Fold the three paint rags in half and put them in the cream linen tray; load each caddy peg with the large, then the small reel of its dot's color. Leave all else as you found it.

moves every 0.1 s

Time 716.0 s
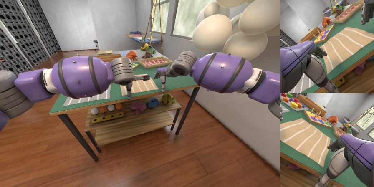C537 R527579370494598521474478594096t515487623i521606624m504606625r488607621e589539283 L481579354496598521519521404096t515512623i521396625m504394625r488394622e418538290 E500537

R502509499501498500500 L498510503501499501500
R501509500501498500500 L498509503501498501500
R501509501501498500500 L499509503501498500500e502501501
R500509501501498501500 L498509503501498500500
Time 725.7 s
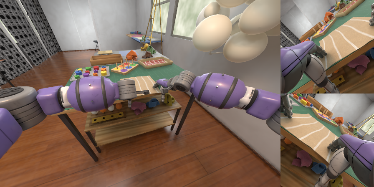C537 R528595368491597523465475590096t515488623i521606624m504606625r488607621e592548280 L480595357494597525525525407096t515512623i521394624m504394625r488394622e420548290 E500537

hold
hold
R500501500 L500501500m499499500
hold
R500502500m500500501 L500502500
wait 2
L500502500499500500500m500500501
R500502499
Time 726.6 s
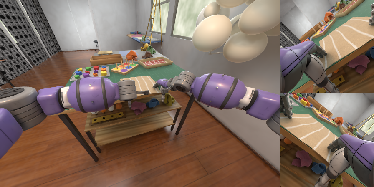C537 R528595368490597524466474590096t515487623i521606624m504607626r488607621e592549280 L480595357494597525525526407096t515512623i521394624m504393625r488394622e420548290 E500537

R501502498 L500502498
R501502497m500499500 L501502496
R501502496 L501502494
R502502495m500496500 L502501493m500504500
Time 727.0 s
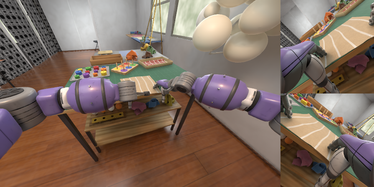C537 R528595367490597524465474590096t515488623i521606624m504609625r488607621e593549279 L480595355494597525525526407096t515512623i521394624m504390625r488394622e420548290 E500537

R502501493 L503501491m500505501
R502501493m500495501 L503501491m500505501
R502502493m500495501 L503502491m500505501
R502502493 L503502491m500506501
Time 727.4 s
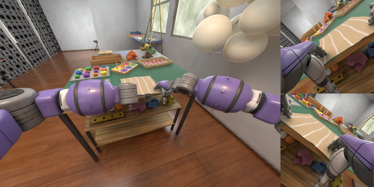C537 R529595364490597524466474590096t515488623i521606624m504609625r488607621e595549277 L481595352494597525525526407096t515512623i521394624m504391625r488394622e419549290 E500537

R503502493m500494501 L503502491m500507501
R503501493m500493501 L503502490
R502502493m500492501 L503502490m500508501
R502502493 L503502491
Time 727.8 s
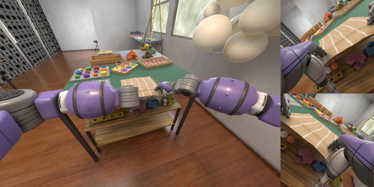C537 R530596361490597524465474590096t515488623i521606624m504608625r488607621e597549276 L482596347494597525525526407096t515512623i521394624m504391625r488394622e419550290 E500537

R502502494m500492502 L503502492m500509501
R502502496m500492502 L502502494
R501501497m500491502 L502502496
R501502498 L501502497m500509501
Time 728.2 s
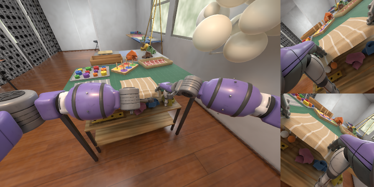C537 R530595359490597524465474590096t515488623i521606624m504608625r488607621e598549274 L483596345493597525525526407096t515512623i521394624m504392625r488394622e419550290 E500537

R501502499 Lm500510502
Rm500491501
Rm501490501
Lm500510502
hold
Lm500511502
Rm500490502
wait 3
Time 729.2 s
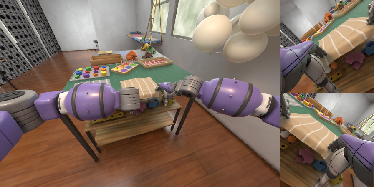C537 R530595359490596524465474590096t515488623i521606624m504607625r488607621e599549274 L483595345493596525525526407096t515512623i521394624m504394625r488394622e419550290 E500537

hold
Lm500511501
Lm500512501
hold
hold
hold
hold
Lm500511502
hold
hold
hold
Rm501490501
hold
hold
hold
hold
Lm500510501
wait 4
R500502500m500491501 L500502500
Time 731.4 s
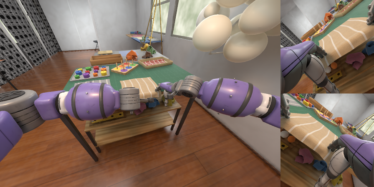C537 R530595359490596524465474590096t515488623i521606624m504606625r488607621e599549274 L483595345493597525525526407096t515512623i521394624m504394625r488394622e419550290 E500537

R500502502 L500502501
R499502503 L499502503
R499502504 L499502503
R499503504 L499503503
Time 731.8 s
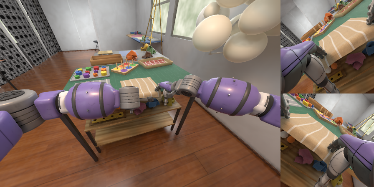C537 R530595361490596524465474590096t515488623i521606624m504602625r488607621e598549275 L483595346493597525525526407096t515512623i521394624m504397625r488394622e419550290 E500537

Rm499496501 Lm501506501
Lm501504501
Rm499499501
Rm499500501 Lm500502501
Rm500501501 Lm500501501
Rm500502501
Rm500503501 Lm500500501
R500503503m499504501 L500503502m500499501
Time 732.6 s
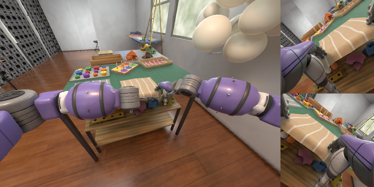C537 R530595361490596525465473590096t515488623i521606624m504601626r488607621e598549276 L483595347493596525525526407096t515512623i521394624m504397626r488394622e419550290 E500537

Rm499505500 L499503503
R499502505m499505500 L499502505m500498501
R499502506m500505499 L498503506m500496500
R499501506m500504499 L498503506m500495500
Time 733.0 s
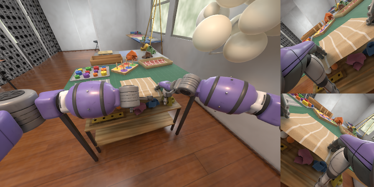C537 R530595362490597524465474590096t515488623i521606624m504606626r488607621e597549276 L483595348493597525525526407096t515512623i521394624m504398626r488394622e419550290 E500537

R499501505 L498502505m500494500
R498501505m500502500 L498502505
Lm500496499
Lm500497499
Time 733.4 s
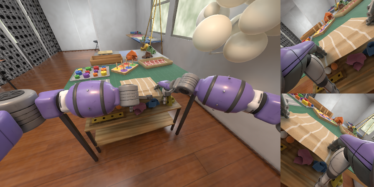C537 R529595364491597524466475590096t515488623i521606624m504608626r488607621e595549277 L482595349494597525525525407096t515512623i521394624m504393626r488394622e419550290 E500537

R500501501 L499501502
Rm500499500
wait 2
Rm500499500
Rm500498500
Lm501500500
hold
Lm500501500
Rm501497500
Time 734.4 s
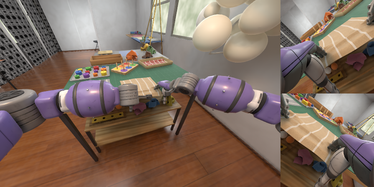C537 R529595364491597524465475590096t515488623i521606624m504608625r488607621e595549277 L482595349494597524525525407096t515512623i521394624m504392625r488394622e419550290 E500537

hold
Lm500501500
hold
Rm500497501 Lm500502500
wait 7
Rm500496501 Lm500502501
hold
hold
Rm499496501
Lm500503500
R500500500t500504501i500491501m500494500r500495500 L500500500500500500500t500490502i500510502m500506500r500504500
R500499499501500501500t500510501i500486501m500489500r500489500 L500499499502500500500t500484502i500515502m500511500r500509499
R500497498503500502500t500512501i500485501m500488500r500488500 L500497499504500501500t500484501i500515501m500512500r500511499
R499495498505500502500t499513500i500487500m500488500r500488500 L500495499505500502500t500488500i500512500m500512500r500511500
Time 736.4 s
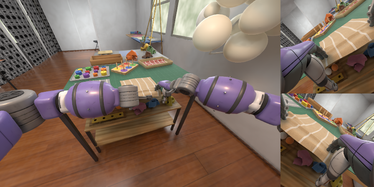C537 R529594363489596526466472590084t516497624i521593625m504598625r488597621e596549276 L482594349493596527525528407078t515498625i521407626m504403625r488403621e419550289 E500537

R498493498507499502500t499511500i500494500m500488500r500489500 L501493499507500502500t500497500i500504500m500512500r500511500
R498493497509499503500t500505500i500496500m500495500r500495500 L501493498509500502500t500497500i500504500m500505500r500506500
R499494497510499504500t500504500m500495500r500496500 L500494498510500503500i500502500m500504500r500505500
R499496497509498504500t500505500i500496500m501500500r500494500 L500496498510500503500t500494500m500499500r500505500
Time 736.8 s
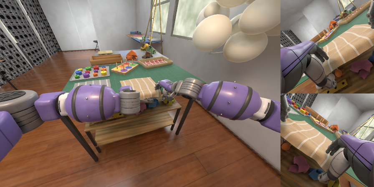C537 R528592363485592536466461586066t515506624i521586625m504588625r488588621e599553273 L482592349490592538524539411065t515493625i521413625m504413625r488412621e419550289 E500537

R500498498510498504500t500501500i500499500m500499500r500499500 L501499499510500503500t501500500m500501500r500501500
R500501499510499504500t500501500m500498500 L501501499511501503500t500497500i500503500m500502500r499500500e501503500
R499502499511498505500t500499500i500501500r500502500e501531485 L500502498511501503500t500502500i500501500m500502500r500499500
R498502499511498505500i500501500m500499500e493551479 L500502498512500503500i500499500
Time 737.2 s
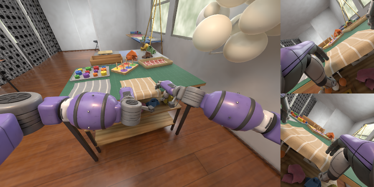C537 R528591362479585549467447578062t515509624i521584625m504586625r488586621e601562267 L482591349487584552521554418060t515490625i521416625m504414625r487414622e420552289 E500537

R501504499511499505500e485562474 L501503499512500503500
R503505499512499506500e480559472 L500505499512500503500i500499500
R504506499512499506500e479549474 L500505499512501503500
R503506500512499505500e480537479 L500504499512501503500
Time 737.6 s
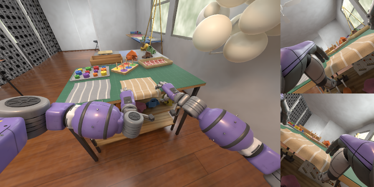C537 R528592362470571563471430565062t515508624i521585625m504586625r488586621e594585256 L482592349483571568517570431062t515492625i521415625m504415625r488414622e422555289 E500537

R502506500511500504500e483526484 L500505499510500503500
R500505500508500504500e486518488 L500506500509500502500
R500505501506499503500e489513492 L500505500507500502500
R500505501504499502500e493508496 L499504501504500501500
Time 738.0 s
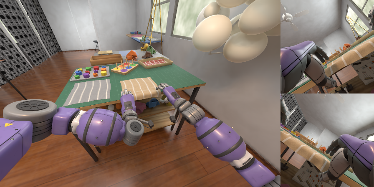C537 R528594363466561572474421555062t515508624i521585625m504586625r488586621e588594251 L482594349481560578514580442062t515492625i521415625m504415625r488414622e424558289 E500537

R500504502502500501500 L499504502
R498503506 L498504506501500500500
R497502508 L497502508
R498501506 L498501506
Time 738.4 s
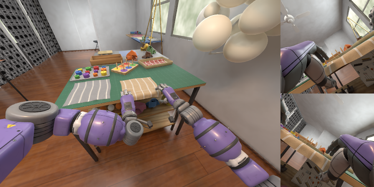C537 R528595364465559573474419553062t515508624i521585625m504586625r488586621e586594252 L481595351481559579514581443062t515492625i521415625m504415625r488414622e424559289 E500537

hold
hold
Ri500501500 Lt500501500i500499500m500499500r500499500
R500501501t500497500i500503500m500503500r500503500 L500500501t500503500i500497500m500497500r500497500
R499501502 L500500502
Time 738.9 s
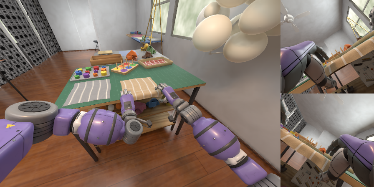C537 R528595366465559573475419553063t515508624i521586625m504586625r488586621e586594253 L481595352481559579514581443064t515493625i521414625m504414625r488413622e424559289 E500537

R498501504 L499501504
R498502505501500500500 L498501505
R498502506 L498501505
R497502506 L498500506
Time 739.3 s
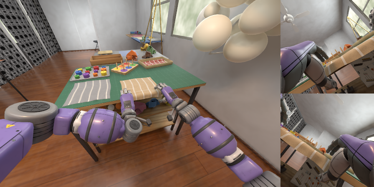C537 R527596368465559573475419553067t515506624i521588625m504588625r488589621e584594254 L480595354481559579514581443068t515494625i521412625m504412625r488411622e424559289 E500537

R497501507 L498500506
R498501508 L498500506499500501500e501495502
R498499508 L498500506
R497500509 L498499506500500500500
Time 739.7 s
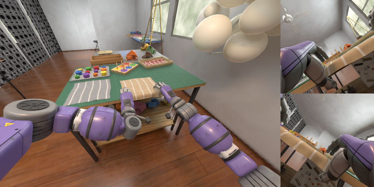C537 R526596371465559573475419553067t515506624i521588625m504588625r488589621e583593257 L480595356481559578513581442068t515494625i521412625m504412625r488411622e424558289 E500537

R497500508 L498498506
R498499506 L499498504
R499498503 L499497502
R500496500 L499495501
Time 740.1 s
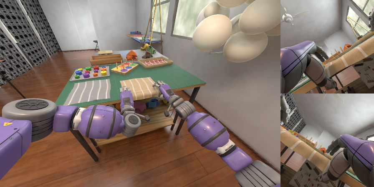C537 R525596374465559573475419553068t515506624i521588625m504588625r488589621e581592260 L479594358481559578514581443068t515494625i521412625m504412625r488411622e424557289 E500537

R501495498 L500493500
R501494497 L501493499
R501494496 L501494499
R502494495 L500495498
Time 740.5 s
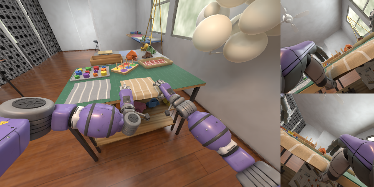C537 R525593372465559573475419553068t515506624i521588625m504588625r488589621e583592259 L479592358481559578514581443068t515494625i521412625m504412625r488411622e423556290 E500537

R502495495 L501496497
R502495494 L501497496
R502495494 L502497496
R502494494 L501496496
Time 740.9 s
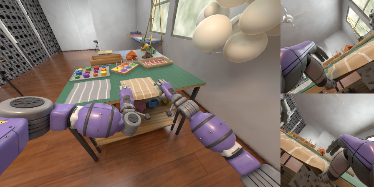C537 R526591370465559573475419553068t515506624i521588625m504588625r488589621e584592257 L479590357481559578514581443068t515494625i521412625m504412625r488411622e423556290 E500537

R501494495 L501495496
R501494495 L501495497
R502494496 L501495497e501495502
R502494497 L501495497
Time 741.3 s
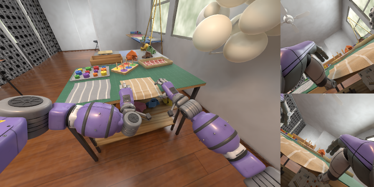C537 R527588368465559573475419553068t515506624i521588625m504588625r488589621e586592256 L480588355481559578514581443068t515494625i521412625m504412625r488411622e423554290 E500537

R500493498 L501494499
R499493500 L500494500
R499495502 L499495501
R499495503 L499496502
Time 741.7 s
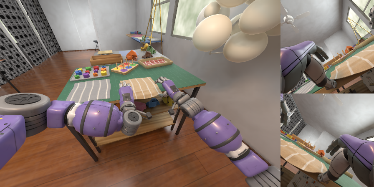C537 R527586368465559573475419553068t515506624i521588625m504588625r488589621e586591257 L480585355481559578514581443068t515494625i521412625m504412625r488411622e422553290 E500537

R499496503 L500497502
R500497502 L500498502
R500499501
hold
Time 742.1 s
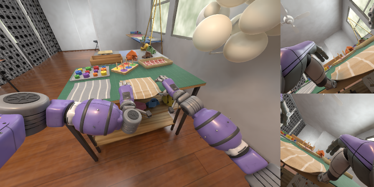C537 R526584369465559573475419553068t515506624i521588625m504588625r488589621e586590258 L480584355481559578514581443068t515494625i521412625m504412625r488411622e422552290 E500537

hold
R499500502 L499500502
R498500504 L498500503
R498499505 L498500504
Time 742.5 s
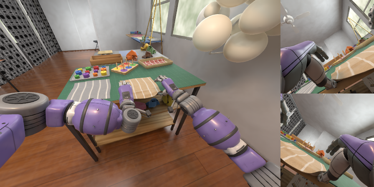C537 R526584370465559573475419553068t515506624i521588625m504588625r488589621e586590259 L479584356481559578514581443068t515494625i521412625m504412625r488411622e422552290 E500537

R499499505500499500500 L499500504
R499500505 L499500504
R499501504 L499500503
R498499502
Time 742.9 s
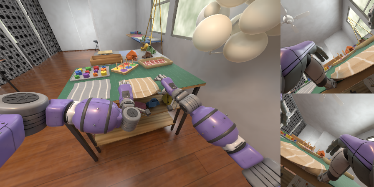C537 R525584372465559573474419553068t515506624i521588625m504588625r488589621e586589261 L479584358481559578514581443068t515494625i521412625m504412625r488411622e422552290 E500537

hold
hold
hold
R501502500t500505500i500495500m500495500r500495500 L500501500t500496500i500505500m500505500r500505500
R501503499 L501502499
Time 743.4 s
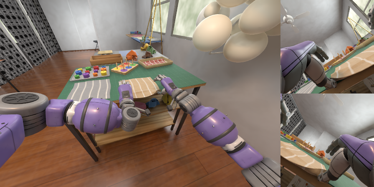C537 R525584372465559573474419553063t515508624i521585625m504586625r488586621e586589261 L479584358481559578514581443064t515493625i521414625m504414625r488414622e422552290 E500537

R501503498t500505500i500495500m500495500r500495500 L501503498t500496500i500505500m500505500r500505500
R501502498t500505500i500495500m500495500r500495500 L501502498t500496500i500505500m500505500r500505500
R501502498t500504500i500495500m500495500r500495500 L500502498t500496500i500505500m500505500r500505500
R501502498t500504500i500495500m500495500r500495500 L500503498t500496500i500505500m500505500r500505500
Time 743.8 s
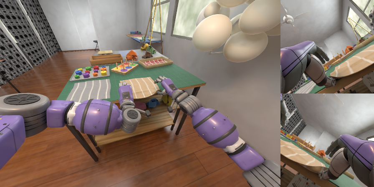C537 R526586371465559573474419553051t515513624i521579625m504580625r488580621e586589260 L479585357481559578514581443053t515488625i521420625m504420625r488420622e422553290 E500537

R501503498t500504500i500495500m500495500r500495500 L501503498t500496500i500505500m500505500r500505500
R501503498t500504500i500495500m500495500r500495500 L501503498t500496500i500505500m500505500r500505500
R501503498t500504500i500495500m500495500r500495500 L501503498t500496500i500505500m500505500r500505500
R501503498t500504500i500495500m500495500r500495500 L501503498t500496500i500505500m500505500r500505500
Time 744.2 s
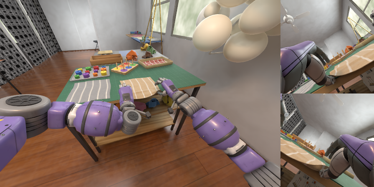C537 R526587370465559573474419553041t515518624i521573625m504574625r488574622e586590259 L480587356481559578514581443042t515484625i521427625m504427625r488426622e422554290 E500537

R501503498t500504500i500495500m500495500r500495500 L501503498t500495500i500505500m500505500r500505500
R501502498t500504500i500495500m500495500r500495500 Lt500495500i500505500m500505500r500505500e503498501
R501502499t500504500i500495500m500495500r500495500 L500502499t500495500i500505500m500505500r500505500
R501503499t500504500i500495500m500495500r500495500 L500502498t500495500i500505500m500505500r500505500
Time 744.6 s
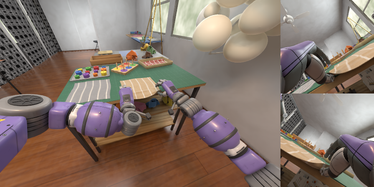C537 R527588369465559573474419553030t515522624i521567625m504567625r488568621e586590258 L480588355481559578514581443030t515478625i521433626m504433625r488432622e423554290 E500537

R501504498t500505500i500495500m500495500r500495500 L501503498t500495500i500505500m500505500r500505500
R501503498t500505500i500495500m500495500r500495500 L501503498501499499500t500494500i500506500m500505500r500505500
R501502498t500505500i500495500m500495500r500495500 L501503498t500494500i500506500m500505500r500505500
R501502498t500505500i500495500m500495500r500495500 L500502498500500500500t500494500i500506500m500505500r500505500
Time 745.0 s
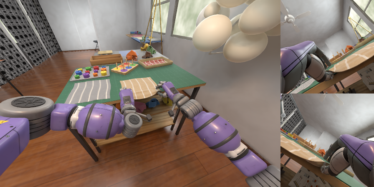C537 R527589368465559573474419553018t515528625i521561625m504561625r488561622e587591257 L480589355481558579515581443017t515471625i521440626m504439625r488439622e423555290 E500537

R501502498t500505500i500495500m500495500r500495500 L500502498t500494500i500506500m500505500r500505500
R501503498t500505500i500495500m500495500r500495500 L500503498t500494500i500506500m500505500r500505500
R501503498t499505500i500495500m500495500r500495500 L501503499t500494500i500506500m500505500r500505500
R501503498t499505500i500494500m500495500r500495500 L501503499t500494500i500506500m500505500r500505500
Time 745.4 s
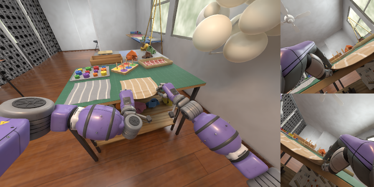C537 R527590367464559573474419553006t515534625i521555626m504555626r488555622e587591256 L480590354481559579515581443003t515464625i521447626m504445626r488445622e423556290 E500537

R501503498t500505500i500494500m500495500r500495500 L501503498t500494500i500507499m500505500r500505500
R501503499t500505500i500494499m500495500r500495500 L500502498t500494500m500505500r500505500
Rt500506500i500494499m500495500r500495500 L500501499t500492499i500505498m500506499r500505500
Rt500507500m500495500r500495500 Lt501489497i499507498m500502499r500504500
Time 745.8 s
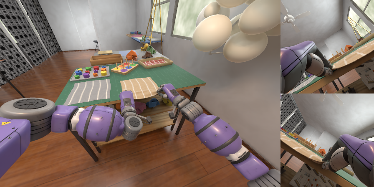C537 R528591367465559573474419553000t515536626i521550626m504551627r488549622e587592255 L480591353481559579515581443000t514463626i522450626m504450626r488451622e423557290 E500537

Rt500508499 Lt503475490i498514494m500506496
Rt502518493i499491496m500493496 Lt505462481i497521489m501510494
Rt504532486i498483492m501489493 Lt506459479i497525488m501511494
Rt505541478i496477488m502486491
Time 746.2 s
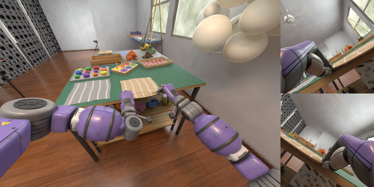C537 R528591367465559573474419553000t514538625i521550625m504549626r488547622e587592255 L480591353481559579515581443000t514461625i522449626m507451625r488453622e424557290 E500537

hold
hold
Rm503487493
hold
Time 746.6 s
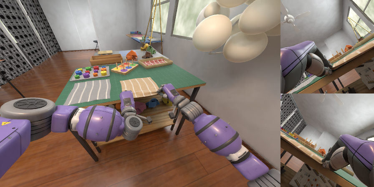C537 R528591367465559573474419553000t514540625i522548625m503549626r488546622e587592255 L480591353481559579515581443000t514461625i522449626m507451625r488453622e424557290 E500537

R500499500500501500500 L500500500
R499496501499501500500 L500497501
R498493503499501500500i496479489 L500493502499500500500
R497488505499502500500 L499488504498501500500
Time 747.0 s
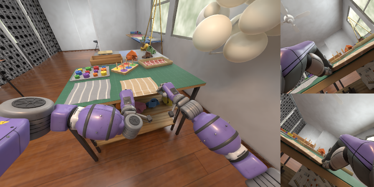C537 R527589368466559573475420554000t514540625i522548625m504549626r488546622e586592256 L480589354481559578514580442000t514461625i522449626m507451625r488453622e423556290 E500537

R496484506498502499500 L499484505498501500500e496486502
R495479508497502499500 L499480506498501499500
R495477509497503499500 L499478506497501499500
R495477510497503499500 L498476507497501500500t506460479
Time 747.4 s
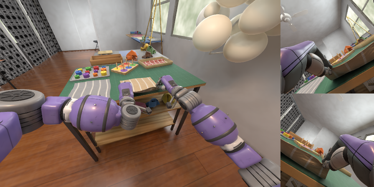C537 R525580371469563571476422558000t514540625i522548625m504549626r488546622e584590261 L480580356482563576514578439000t514461625i522449626m507451625r488453622e421550290 E500537

R495477511497503499500 L497477508497501500500
R495476513497503499500 L497476508497502499500e493482499
R495477514497503498500 L497477508497502499500
R495477514497502498500 L497477509497502499500
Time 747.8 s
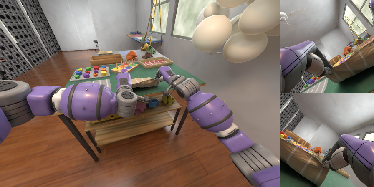C537 R523570377474567570477426563000t514540625i522548625m504549626r488546622e580584269 L479570360485566573513575435000t514461625i522449626m507451625r488453622e418543290 E500537

R495478513497502499500 L496478509496502499500
R495477513497503499500 L496476508497502499500
R495477512497503499500 L497476507497502499500e495483498
R496476510497502499500 L497476507497501500500
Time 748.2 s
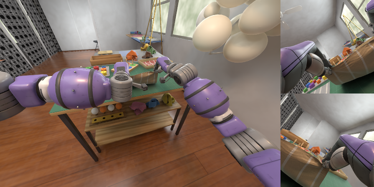C537 R522561382477570568478429567000t514540625i522548625m504550626r488546622e576577277 L478561363488570571512572432000t514461625i522449626m507451625r488453622e415537289 E500537

R498476508497502499500e500475516 L497477505497501500500
R498476505497503499500e504472514 L498477503497502499500
R499476503497503499500e504473512 L499476502496502499500
R499475501497503499500 L500475500496502499500
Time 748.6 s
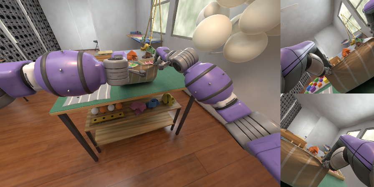C537 R521549385481574565480433571000t514540625i522548625m504550626r488546622e577566283 L477550365490574567511567427000t514461625i522450626m507451625r488453622e413530288 E500537

R499475500497503499500 L500475498497502500500
R498476500497502499500e498477509 L500476497497502500500e498484497
R499475500496503499500e501472508 L501475496497502499500e499483496
R500475499496503499500e499474507 L501475495497502499500
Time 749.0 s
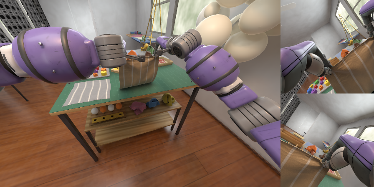C537 R520539384485577562482437575000t514540625i522548625m504550626r488546622e576556287 L477539363493577563509564424000t514461625i522450626m507450625r488453622e412524286 E500537

R499475498497503499500e498475506 L501475494496502500500
R499474497497503499500e498473506 L502475492496502500500
R500475497497503499500e497475505 L503475491497502500500
R500477497497503500500 L503478491497501500500
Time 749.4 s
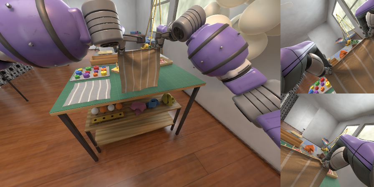C537 R520528383489580558485440579000t514540625i522548625m504550626r488546622e575545290 L478528359494580560507560420000t514461625i522450626m508450626r488453622e412518285 E500537

R500481497497503500500 L502481492497501500500
R500485497 L502485494498501500500
R500490498499501499500 L501490495499501500500
R500495499 L501495497
